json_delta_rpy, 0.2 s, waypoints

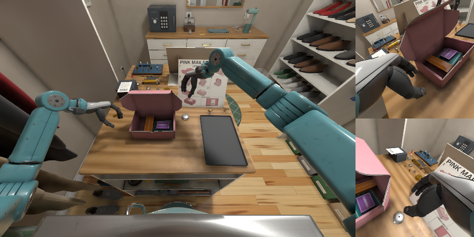R 619 -46 178, -22 28 -93, 89 45 -8, 44, tips 15 17 125, 21 76 125, 4 77 126. L 485 296 113, -16 -36 -92, -95 30 5, 44, tips 16 -17 124, 21 -76 125, 4 -77 125. Base. Head 0 50. Camera 127 0 554, 64 0 -77, 0 -100 0

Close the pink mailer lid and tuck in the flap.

{"right": {"position": {"x": 0.3, "y": 0.0, "z": -0.7}, "thumb": {"thumb_x": 0.1, "thumb_y": 0.6, "thumb_z": 0.0}, "index": {"index_x": 0.1, "index_y": -0.9, "index_z": 0.6}, "middle": {"middle_x": 0.0, "middle_y": -0.6, "middle_z": -0.9}}, "left": {"position": {"x": 0.2, "y": 8.2, "z": 16.7}, "rotation": {"roll": 3.0, "pitch": 0.7, "yaw": -7.5}, "thumb": {"thumb_x": 0.2, "thumb_y": 0.0, "thumb_z": 0.0}, "index": {"index_x": 0.0, "index_y": -0.1, "index_z": 0.0}, "middle": {"middle_x": 0.0, "middle_y": 0.3, "middle_z": 0.0}}, "base": {"forward": -0.4, "left": 0.0, "turn_left": 0.0}, "head": {"pan": -0.1, "tilt": 0.0}}
